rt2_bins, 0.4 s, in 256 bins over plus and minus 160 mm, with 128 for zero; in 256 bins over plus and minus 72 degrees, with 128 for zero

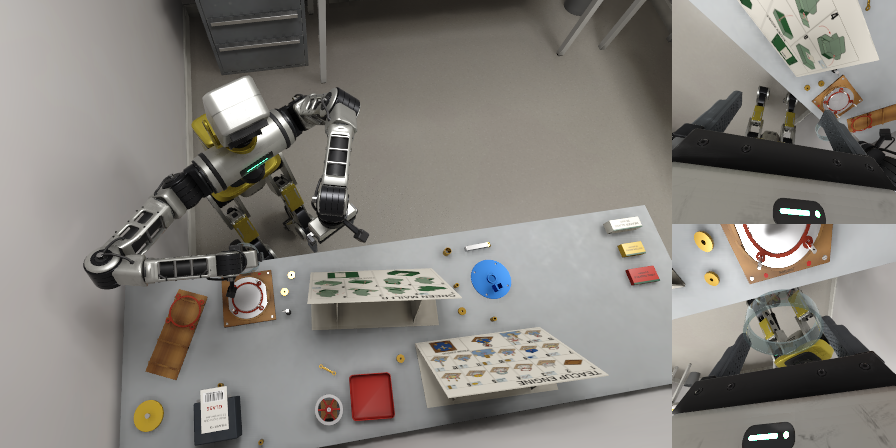R 286 -198 164, -30 18 -94, -51 -86 0, 99. L 450 19 363, 0 0 -100, 0 -100 0, 110. Base. Camera 717 -204 1329, -27 24 -93, 63 78 2

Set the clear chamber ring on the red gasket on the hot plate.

0 135 121 124 128 128 128 40 128 128 128 128 128 128 0 128 128 128
